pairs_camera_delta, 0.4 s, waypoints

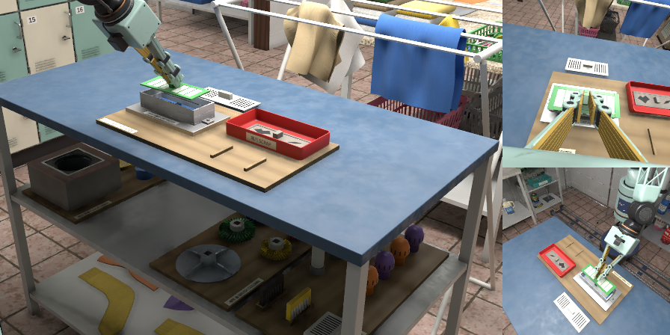R -198 -229 1588, 41 50 77, 76 28 -59, 13. Camera 645, 0 -89 -45

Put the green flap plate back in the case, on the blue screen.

position x=+5 y=+9 z=+12 rotation rx=+0.8 ry=-0.2 rz=-0.7 grip=-13
